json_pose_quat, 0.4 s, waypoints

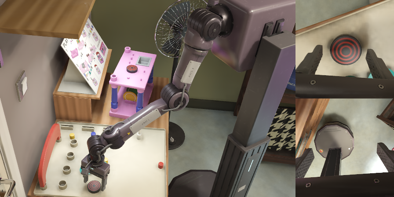R 410 -169 1220, 0 0 -100, 0 -100 0, 110. L 77 677 793, -7 10 -99, 85 53 0, 76. Base. Camera -754 1027 1995, 64 -45 -63, -53 -85 7
{"right": {"position": [0.410, -0.169, 1.220], "rotation": [0.001, 1.000, 0.000, -0.001], "gripper": 0.110}, "left": {"position": [0.077, 0.677, 0.793], "rotation": [0.054, -0.486, -0.872, -0.028], "gripper": 0.076}, "base": [0.000, 0.000, 0.000]}

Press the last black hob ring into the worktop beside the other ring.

{"left": {"position": [0.076, 0.679, 0.780], "rotation": [0.054, -0.487, -0.872, -0.029]}}
